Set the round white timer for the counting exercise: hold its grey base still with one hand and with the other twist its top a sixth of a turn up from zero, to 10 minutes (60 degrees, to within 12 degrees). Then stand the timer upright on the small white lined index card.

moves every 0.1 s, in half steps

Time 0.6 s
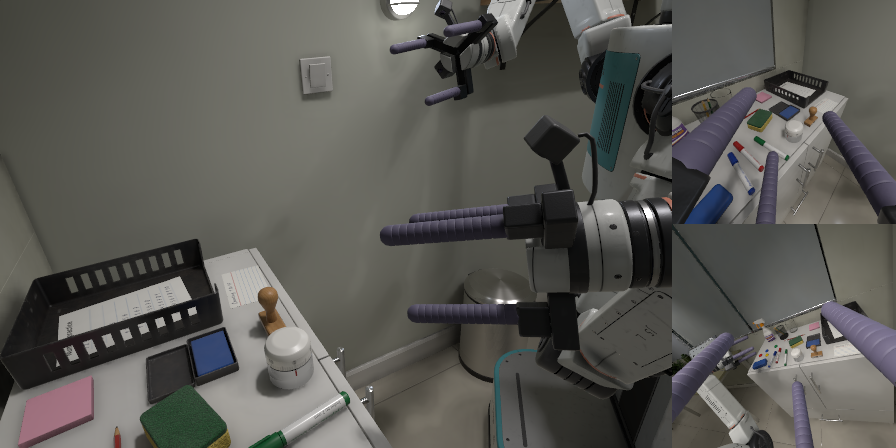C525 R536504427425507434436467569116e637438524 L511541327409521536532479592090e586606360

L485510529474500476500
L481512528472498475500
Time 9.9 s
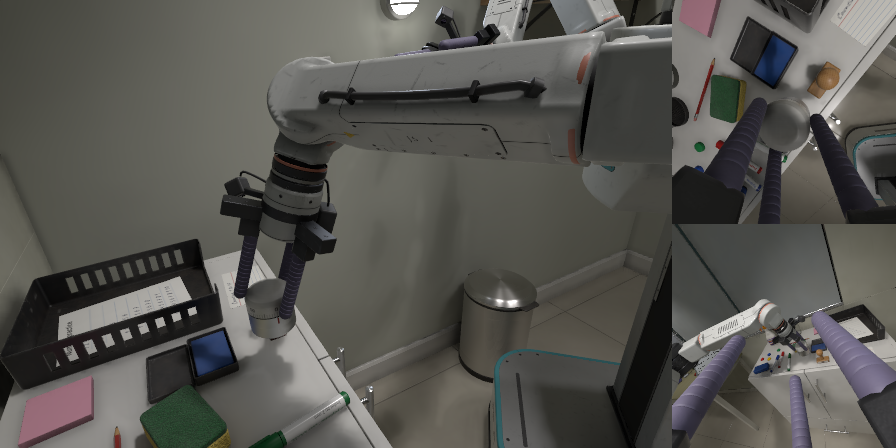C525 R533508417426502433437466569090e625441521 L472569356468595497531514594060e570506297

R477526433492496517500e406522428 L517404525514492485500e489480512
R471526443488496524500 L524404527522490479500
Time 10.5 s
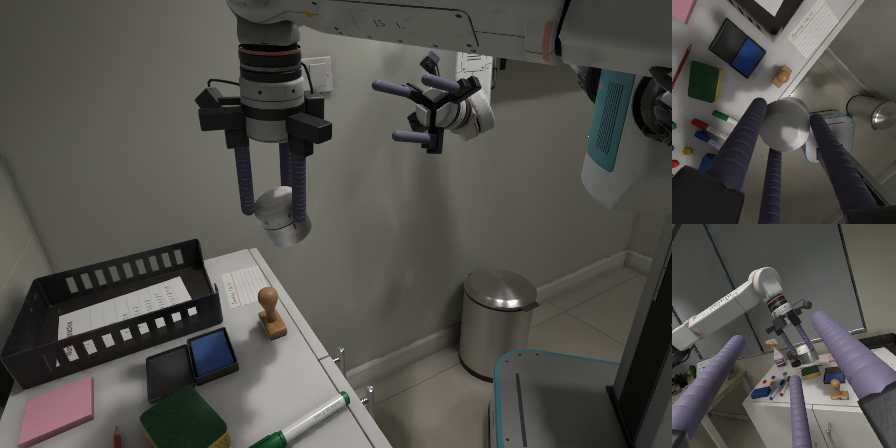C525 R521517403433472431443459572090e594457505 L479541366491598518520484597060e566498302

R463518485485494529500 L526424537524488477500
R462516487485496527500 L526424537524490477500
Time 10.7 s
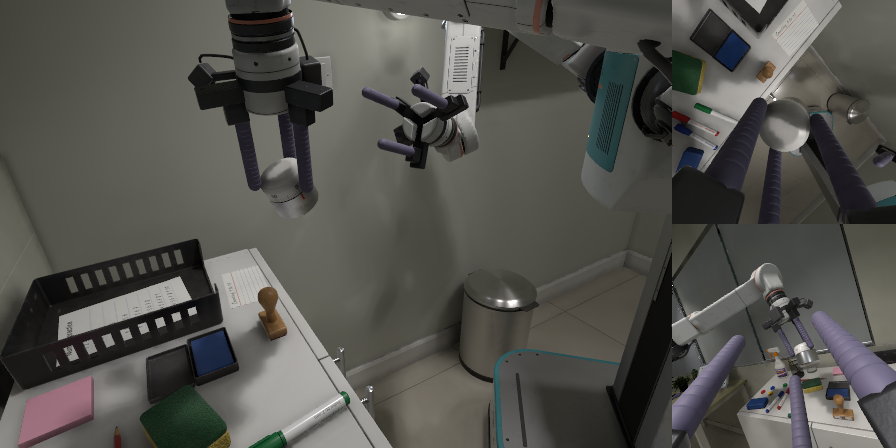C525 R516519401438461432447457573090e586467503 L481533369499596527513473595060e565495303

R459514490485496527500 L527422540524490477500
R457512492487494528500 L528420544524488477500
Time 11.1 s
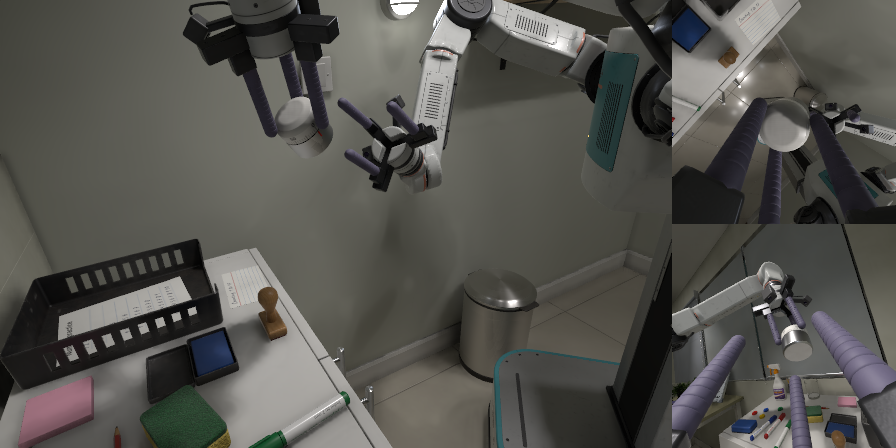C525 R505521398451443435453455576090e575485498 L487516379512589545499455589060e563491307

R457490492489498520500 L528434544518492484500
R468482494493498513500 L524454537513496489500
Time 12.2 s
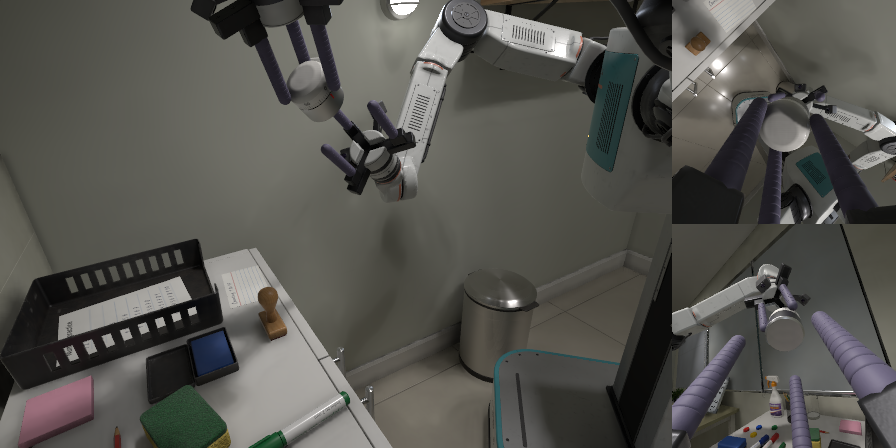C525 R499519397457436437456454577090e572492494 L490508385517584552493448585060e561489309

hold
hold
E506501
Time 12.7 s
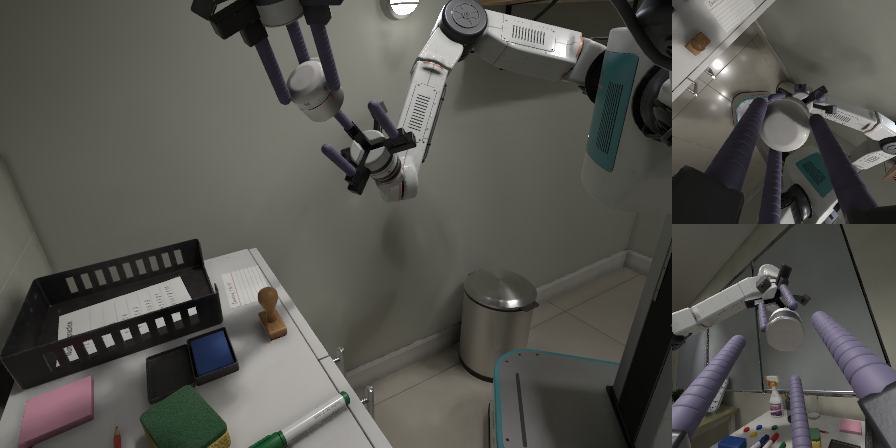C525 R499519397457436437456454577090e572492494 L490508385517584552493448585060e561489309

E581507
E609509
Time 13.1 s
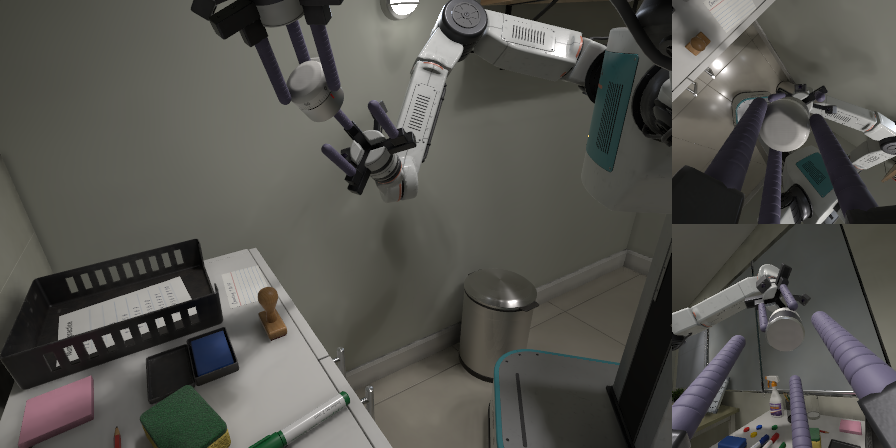C525 R499519397457436437456454577090e572492494 L490508385517584552493448585060e561489309

E659514
E660514
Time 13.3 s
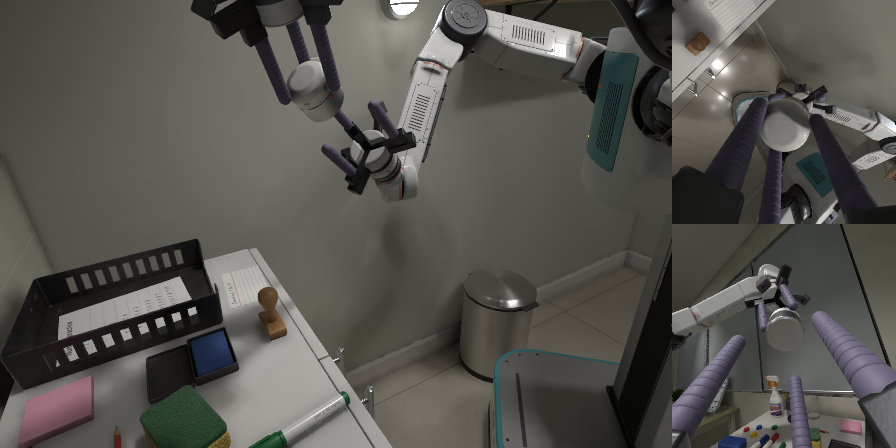C525 R499519397457436437456454577090e572492494 L490508385517584552493448585060e561489309

E652513
E637512
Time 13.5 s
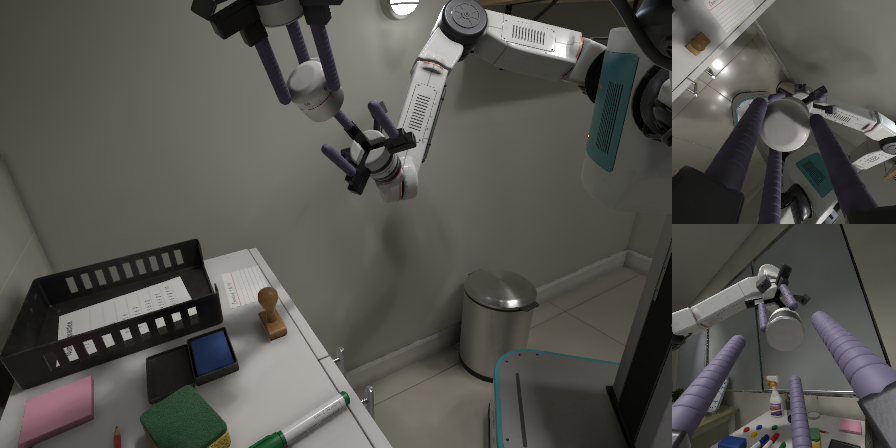C525 R499519397457436437456454577090e572492494 L490508385517584552493448585060e561489309

E615510
E587508
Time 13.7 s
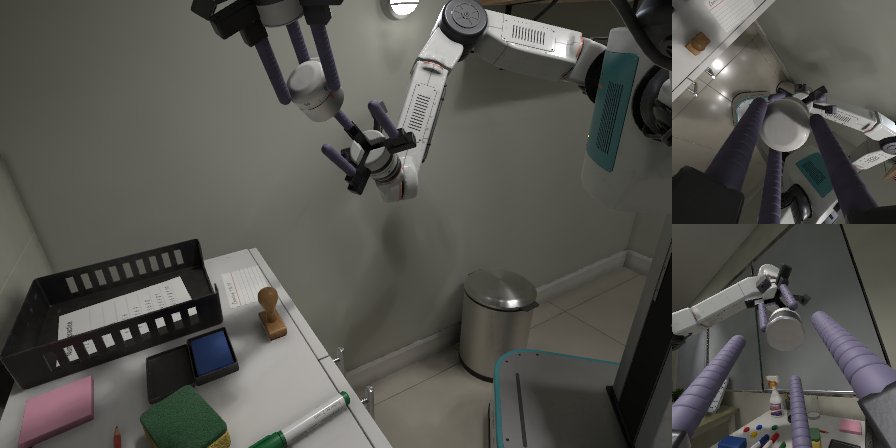C525 R500519397457436437456454577090e572492494 L490508385517584552493448585060e561489309

E554505
hold
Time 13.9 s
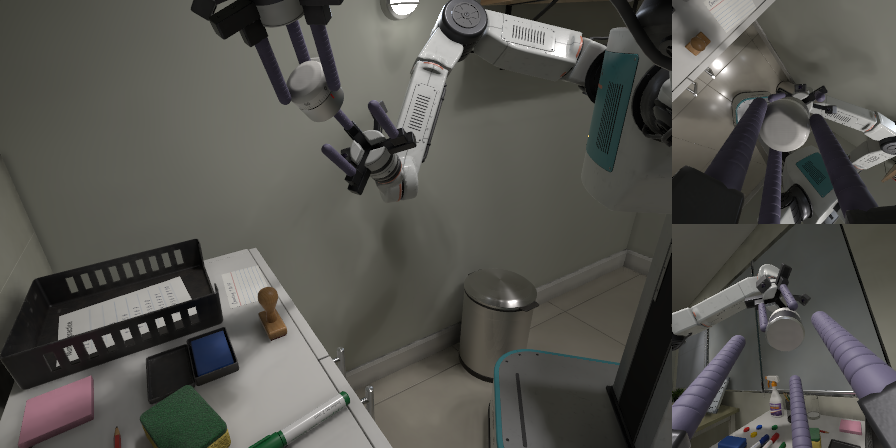C525 R500519397457436437456454577090e572492494 L490508385517584552493448585060e561489309

hold
hold
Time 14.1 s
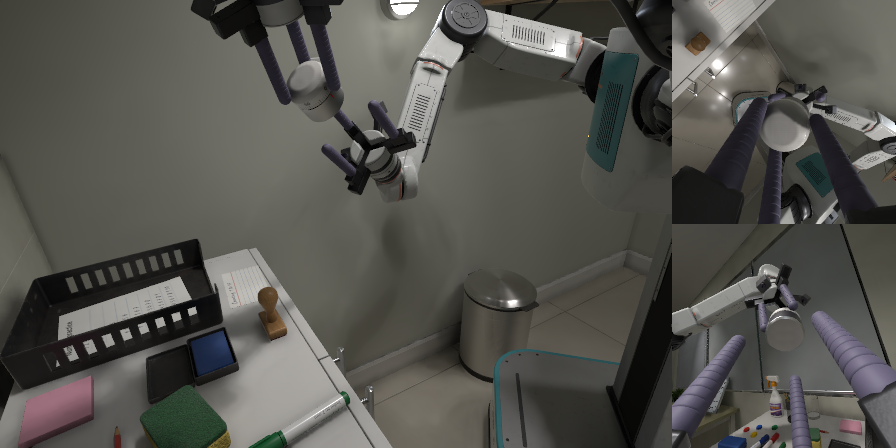C525 R500519397457436437456454577090e572492494 L490508385517584552493448585060e561489309

hold
hold
hold
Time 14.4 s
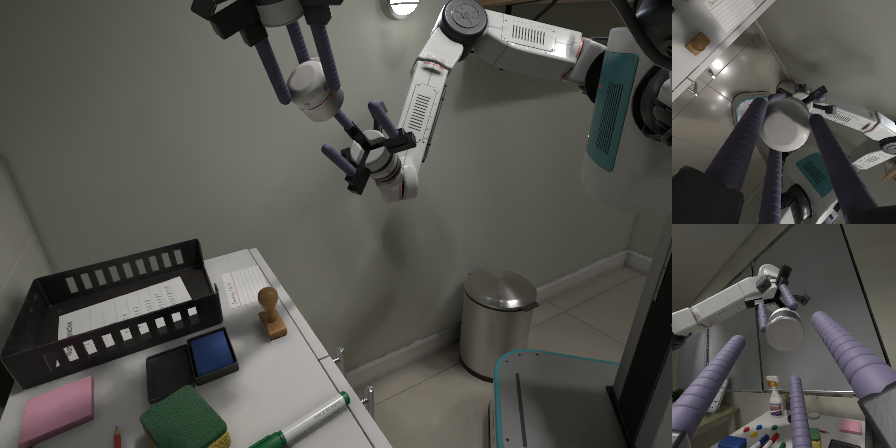C525 R499519397457436437456454577090e572492494 L490508385517584552493448585060e561489309

R498488493
R490476483
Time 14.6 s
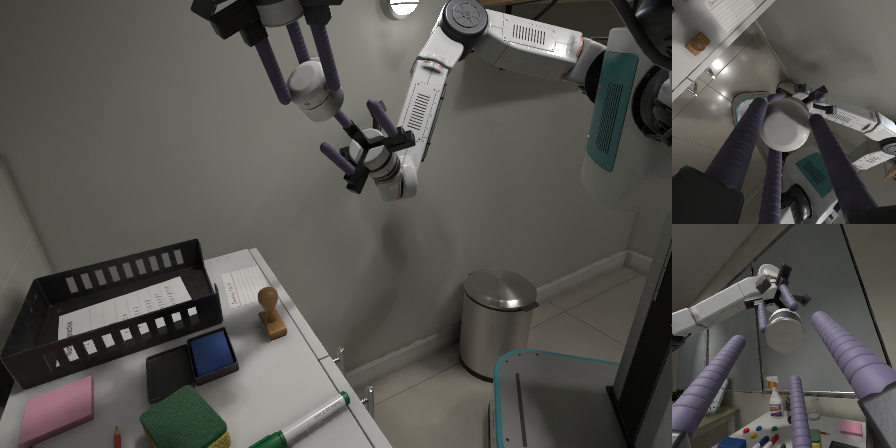C525 R499518397457436437456454577090e572492494 L490508385517584552493448585060e561489309

R482466470e499500481
R479460463e495514490
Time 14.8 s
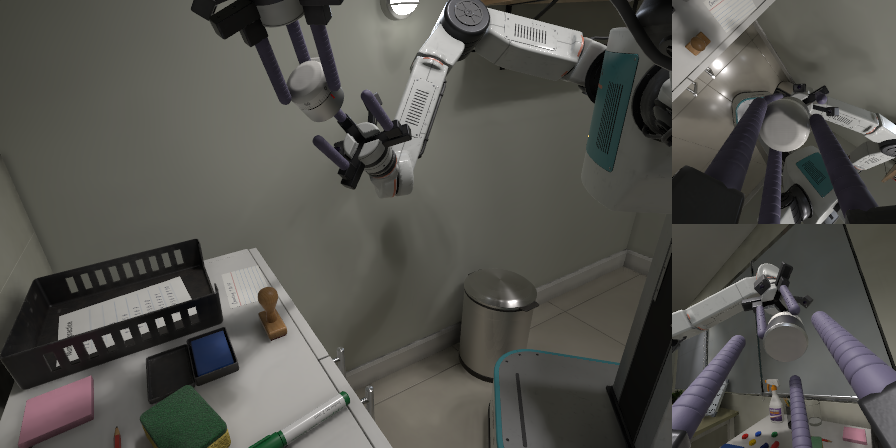C525 R496514392457436437456454577090e572491492 L491508385517584552493448585060e561489309

R480464469e495514494
R485474481
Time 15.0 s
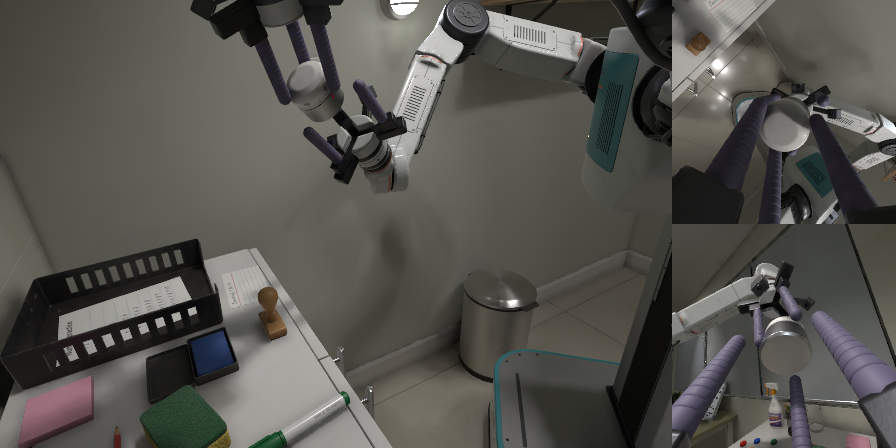C525 R494511389457435437456454577090e571493491 L490508385517584552493448585060e561489309

R494486492
R502494499
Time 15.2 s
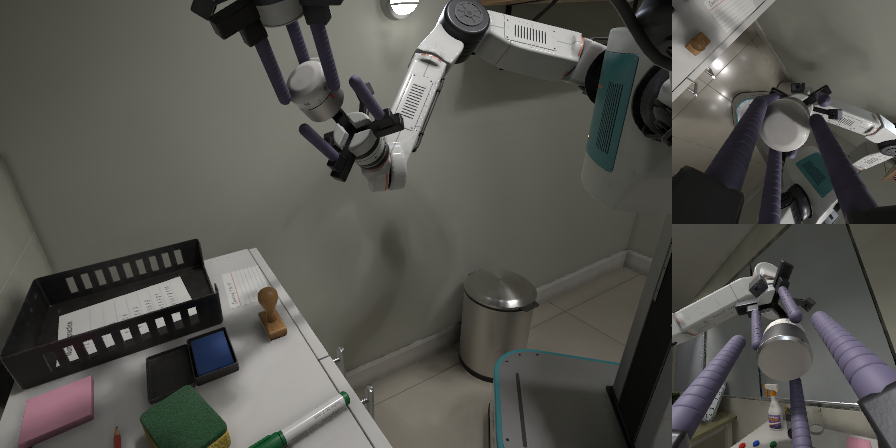C525 R493509388457436437456454577090e571492490 L490508385517584552493448585060e561489309

hold
R504498501500500500462
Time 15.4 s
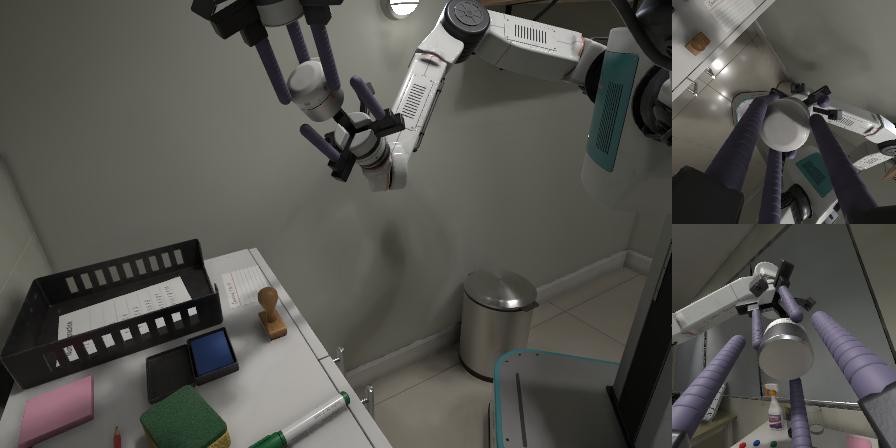C525 R493510388457436437456454577090e571492490 L491508385517584552493448585060e561489309

hold
hold
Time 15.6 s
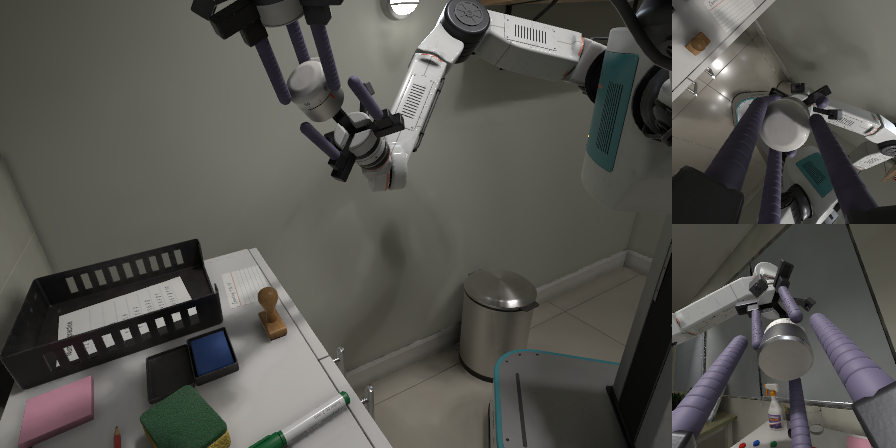C525 R493509388457436437456454577074e571492490 L490508385517584552493448585060e561489309

hold
hold
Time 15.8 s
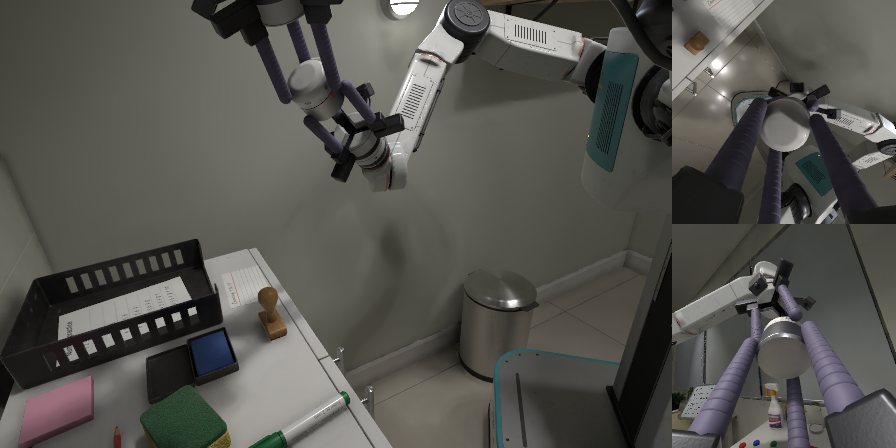C525 R493510388457436437456454577061e571492490 L491508386517583552493448585060e561489309

hold
L502498501499500502500
L502498501504506507500
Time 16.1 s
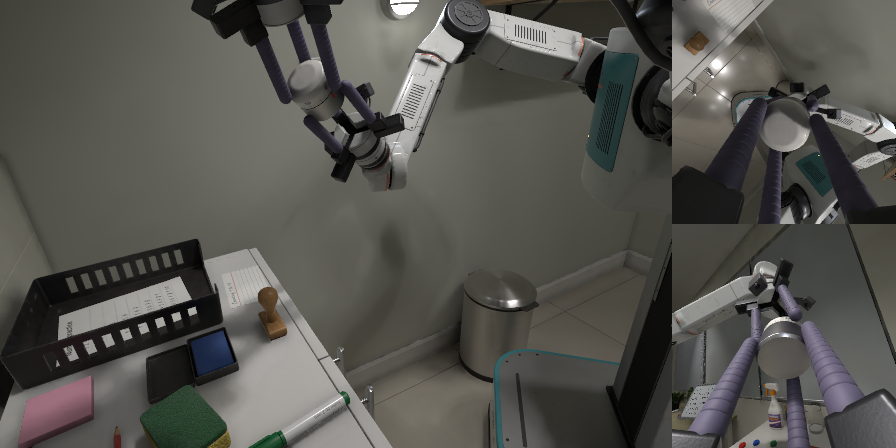C525 R493510388457436437456454577061e571492490 L491507386517583553494448585060e561489309

L502498501508514515500
L502498501513520520500
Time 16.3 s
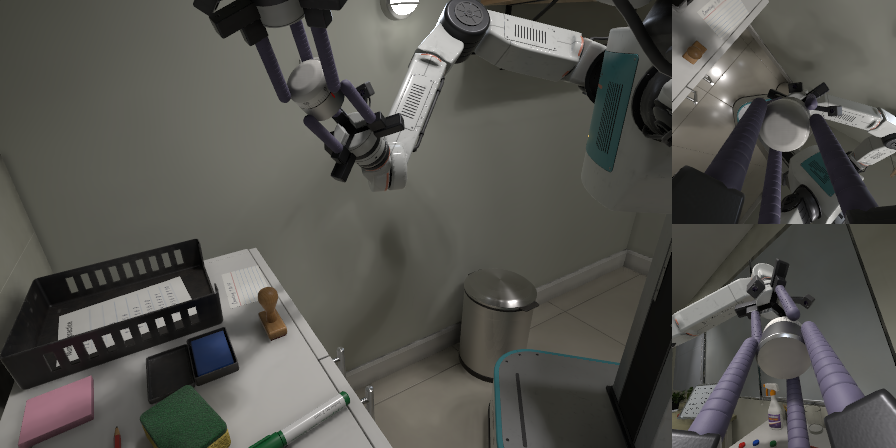C525 R493510388457436437456454577061e571492490 L491507386516582554500445583060e562490308

L502498501516524525500
L502498501516524525500
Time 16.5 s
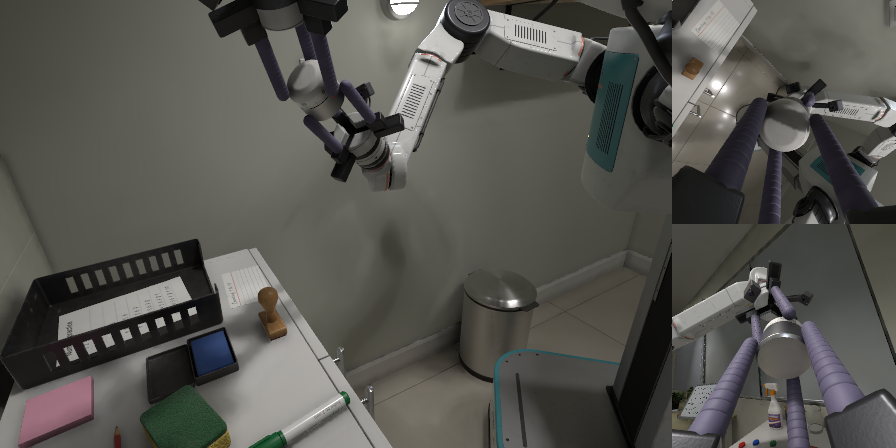C525 R493510388457436437456454577061e571492490 L491507386513580559515439578060e563493306

L501498502516524525500
L501498502518526526500
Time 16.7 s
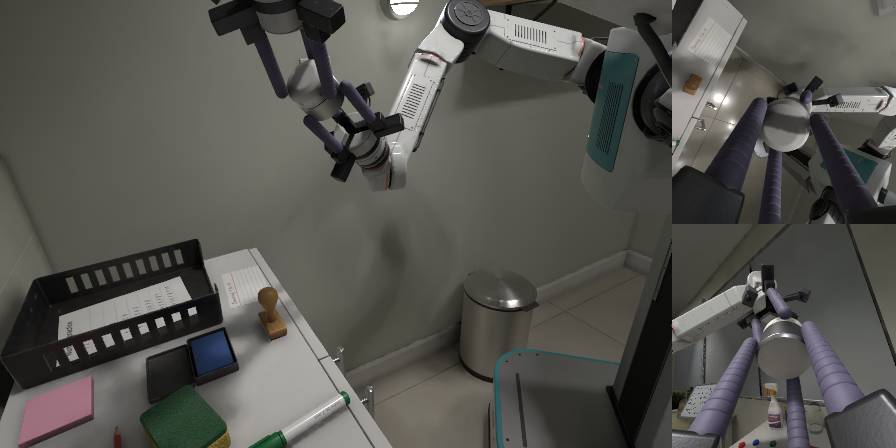C525 R493510388457436437456454577061e571492490 L491507386512577563528437572060e564495304

L501498502518526526500
L502498501516524525500
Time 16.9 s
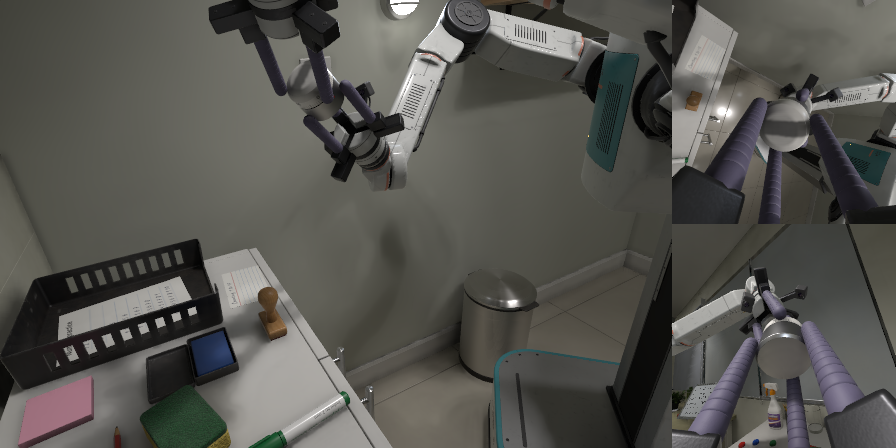C525 R493510388456436437456454577061e571492490 L491507386511574566537435566060e565497303

L502498501516524525500
L501498502518524526500
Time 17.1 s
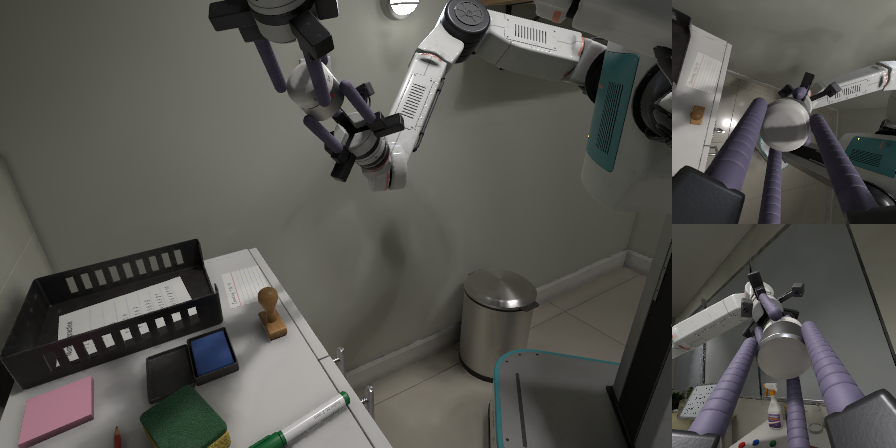C525 R493510388456436437456454577061e571492490 L491507386511571569549435559060e566499302

L501498502518524526500
L501498502518524526500
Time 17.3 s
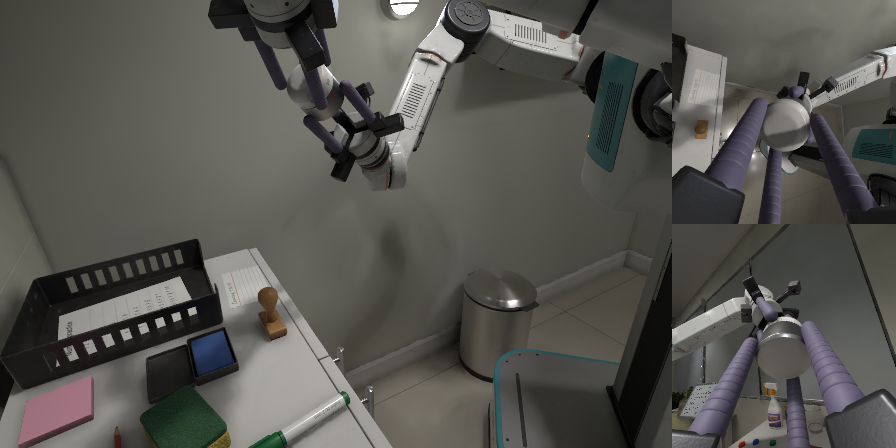C525 R493510388456436437456454577061e571492490 L491507386511566574562437547060e566501301

L501498502516524525500
L502496501514520523500
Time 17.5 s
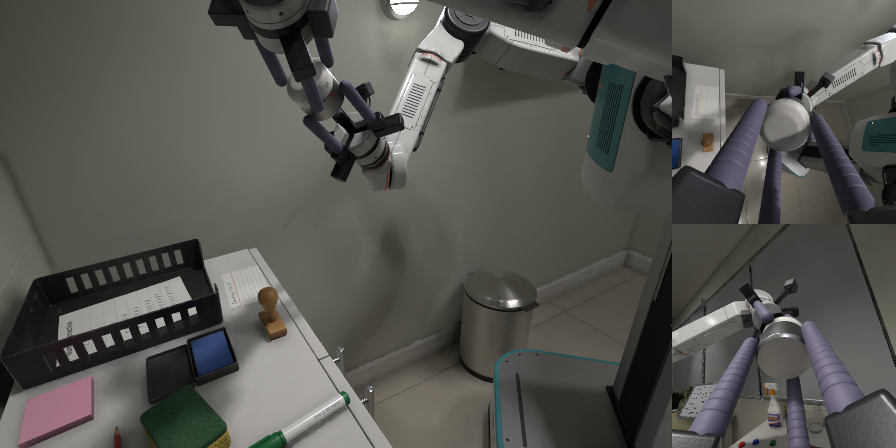C525 R493510388456436437456454577061e571492490 L491507386512563577572441537060e567502300

L502498501511516520500e502498499
L501498502507510512500
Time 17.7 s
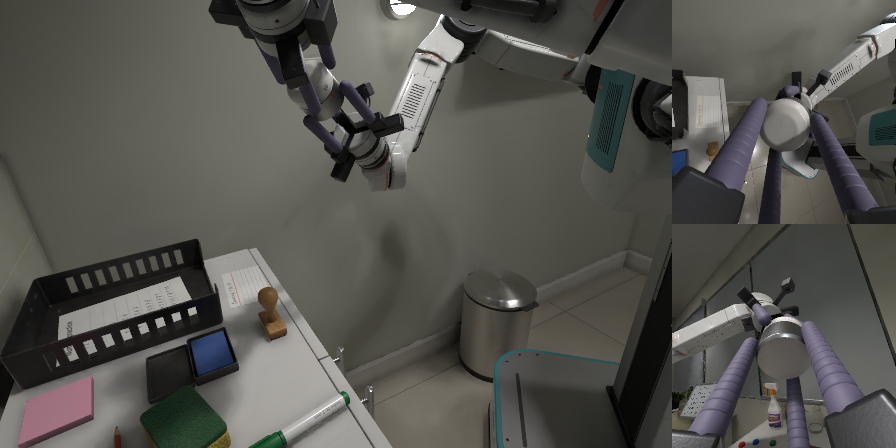C525 R493510388457436437456454577061e571492490 L491507386513561578576443532060e567502299

hold
hold
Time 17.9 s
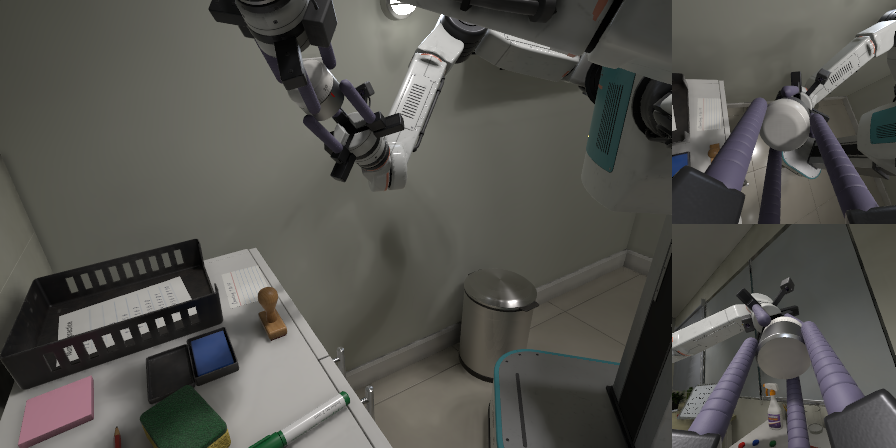C525 R493510388456436437456454577061e571492490 L491507386513561578578444530060e567502300

hold
R506496500498500499539 L502498501
hold
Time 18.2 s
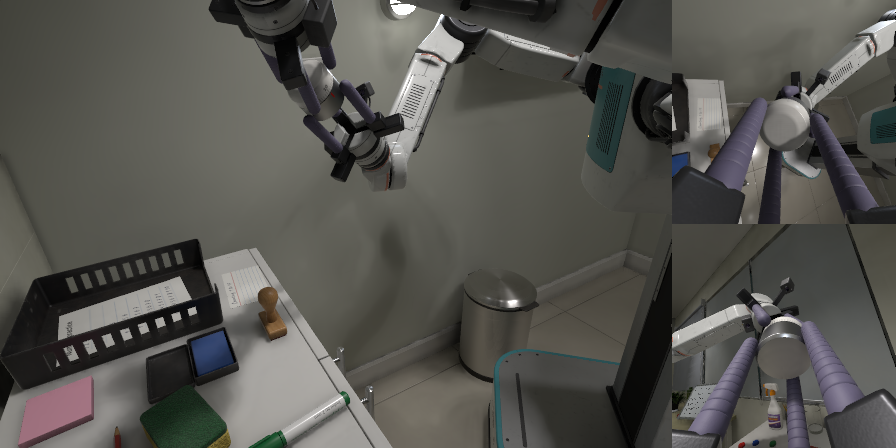C525 R493510388456436437456454577061e571492490 L491507386513561578578444530060e567502300

hold
hold
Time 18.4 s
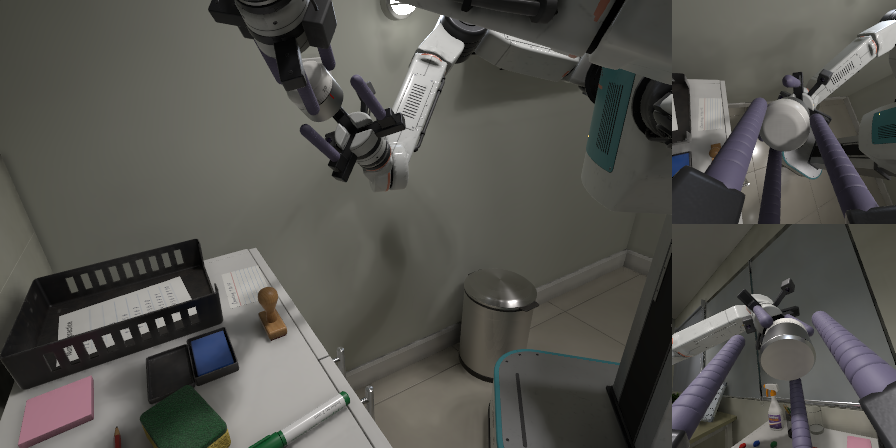C525 R493509388456436437456455577100e571492490 L490508386513561578578445530060e568502299

hold
hold
R505500506 L501496502
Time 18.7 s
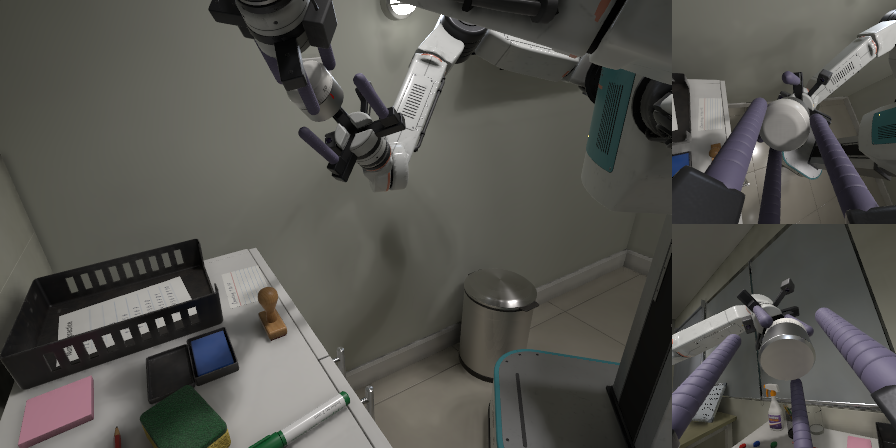C525 R493509388456436437456455577100e571492490 L490507386513561578578445530060e568502299

R514510517 L486494498
R525520530 L466500496498498499500
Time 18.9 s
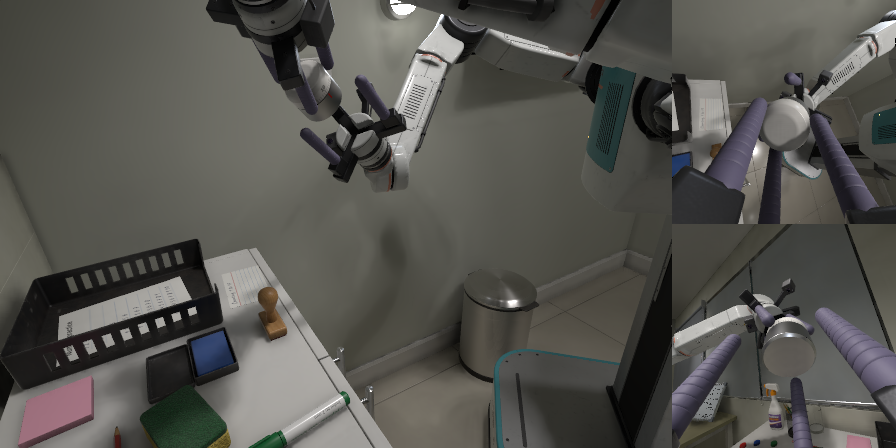C525 R494511389456436437456455577100e571493492 L489507385513561578578445530060e567501300

R540526549 L445526509491494504500
R556530564 L433554529481490509500
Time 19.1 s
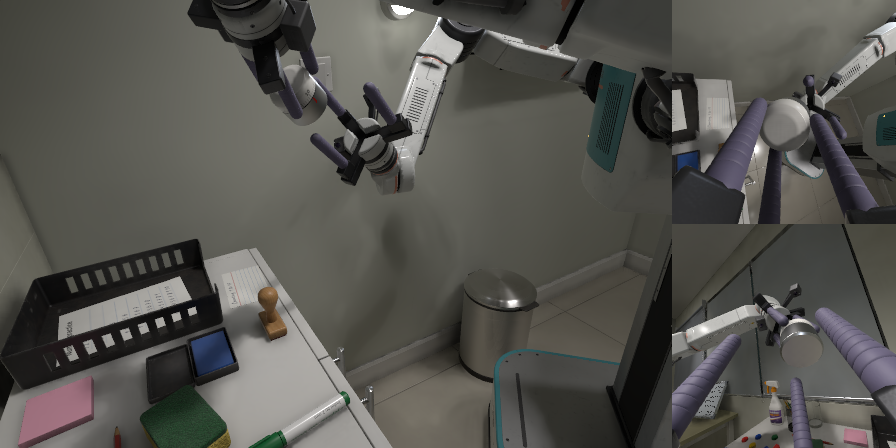C525 R498514394456436437456455577100e572492496 L483510386511563577577446533060e563499303

R567524571 L435570538473488513500
R571516570 L441574537469486514500
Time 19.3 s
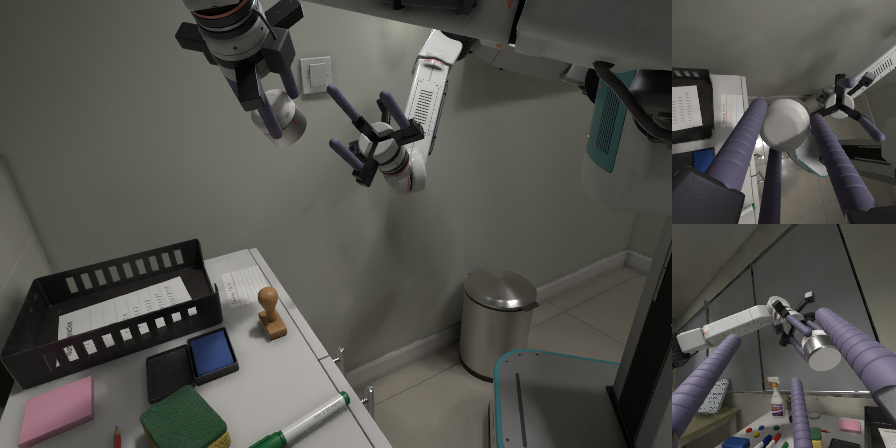C525 R505517402455436437456455578100e573492503 L475518390505571570578453541060e560498307

R574510567 L449574533468484516500
R576506568 L453572532468484516500
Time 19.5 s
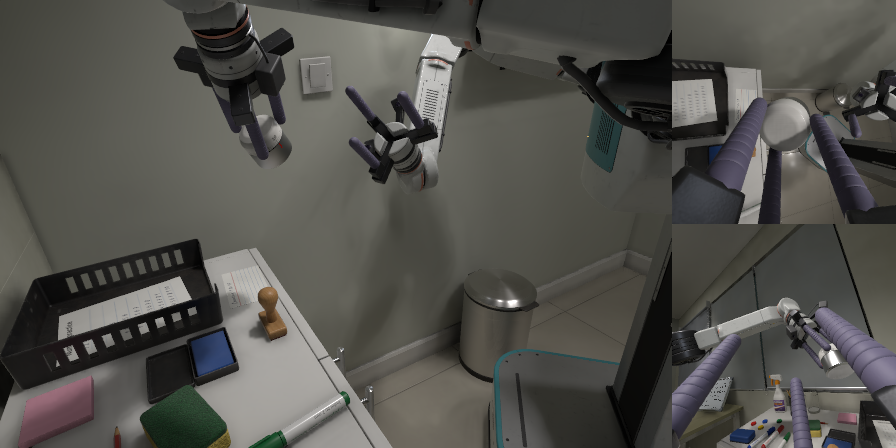C525 R513519409455436437456455578100e575490511 L469527394498579561578463551060e557496311

R575500565 L456570529469484514500
R571496564 L461572528469484514500
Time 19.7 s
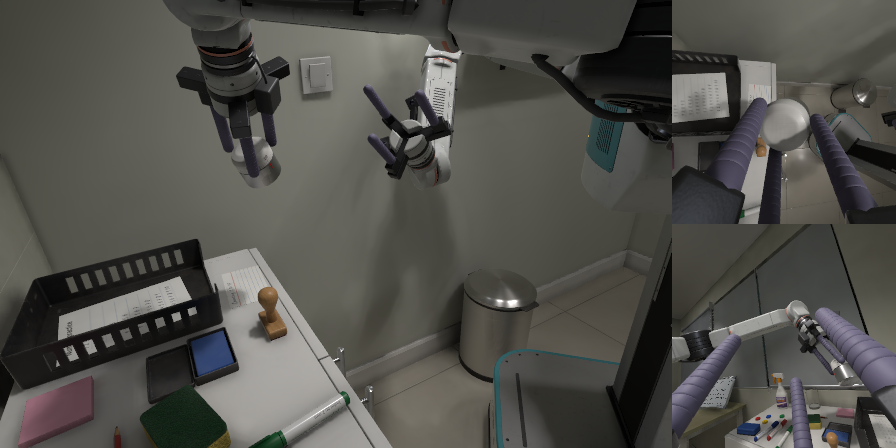C525 R521519416455436437456455578100e578489519 L464535397491585551576473559060e554495314

R560496553 L463574527468484516500
R544494536 L463574527468484516500e470484546
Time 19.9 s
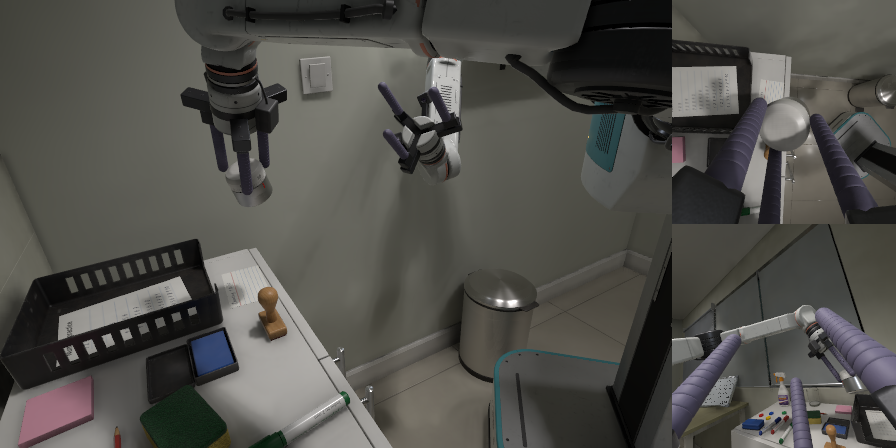C525 R527519423455436437456455578100e581488525 L459543400483590540574485566060e551494318

R524496517 L466578525468484516500e469486551
L468584524471486515500e465492557
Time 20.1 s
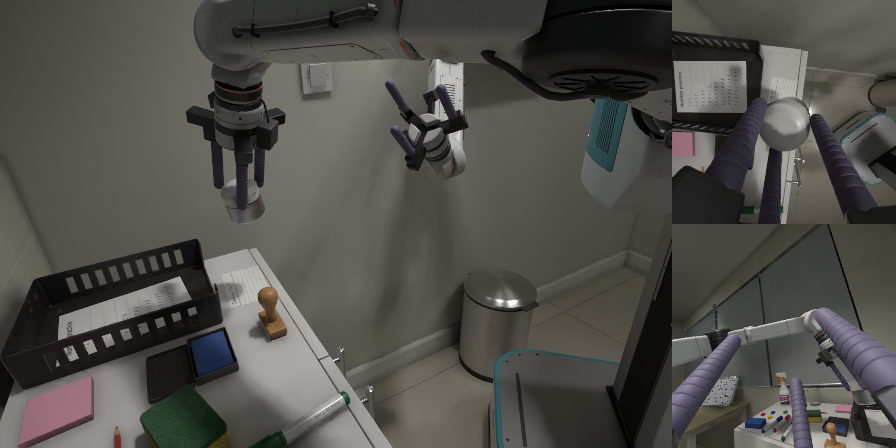C525 R530518425456436437456455578100e583488527 L456550402478593531571494570060e548492324

L471592521471486515500
R502496501 L474594518473488513500
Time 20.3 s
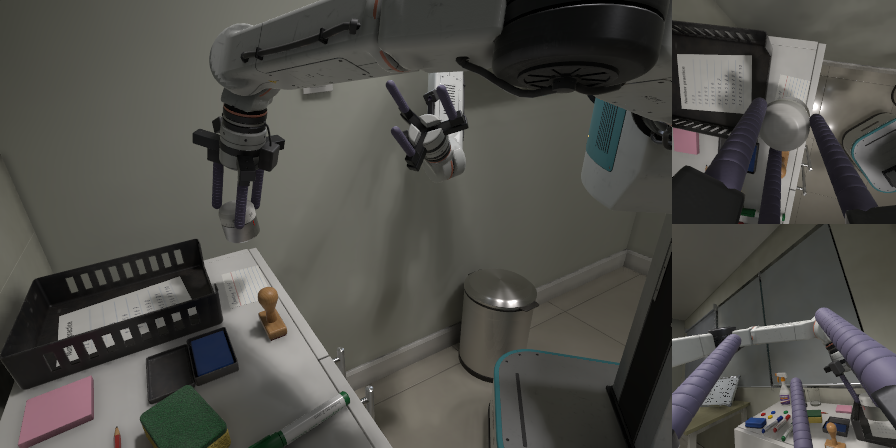C525 R530519425456436437456455577100e583488527 L451562405471594516566508575060e544492330

L483596516483492510500
L490592512492496506500
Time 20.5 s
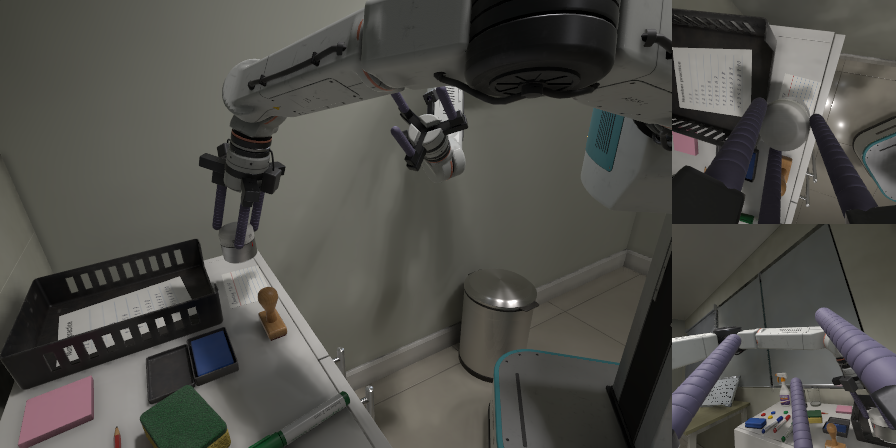C525 R530519425456436437456455577100e583488527 L449573406467594508563516576060e540494335

L498574506e480524526
L501552502e488508521
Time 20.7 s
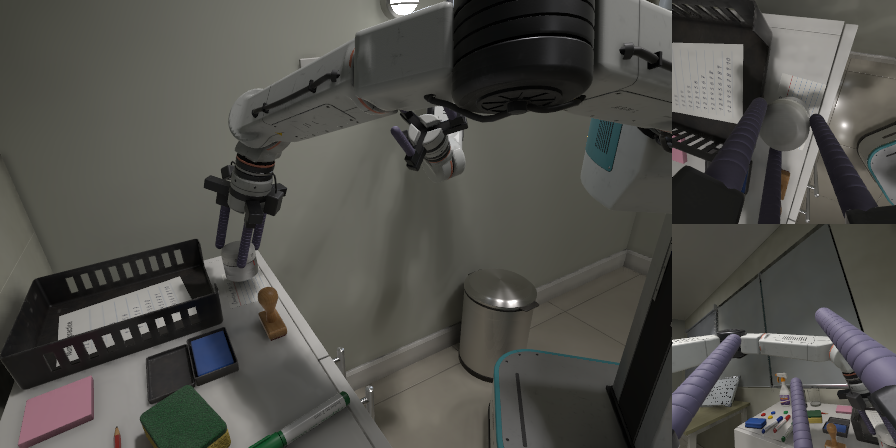C525 R530519425456436437456455577100e583488527 L448583407467594506563517576060e539497337

L503528503e491504516
L504516501e492506512
